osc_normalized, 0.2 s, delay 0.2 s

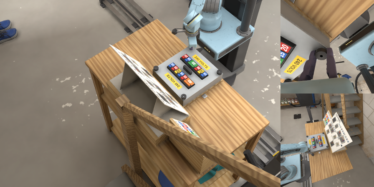R 347 153 83, 1 0 -100, -57 -82 -1, 25. Base. Camera 1253 1090 1613, -27 -47 -84, -81 59 -6

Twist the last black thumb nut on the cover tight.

[-0.011, 0.026, 0.000, 0.002, 0.002, -0.592, 1.00, 0.000, 0.000, 0.000]
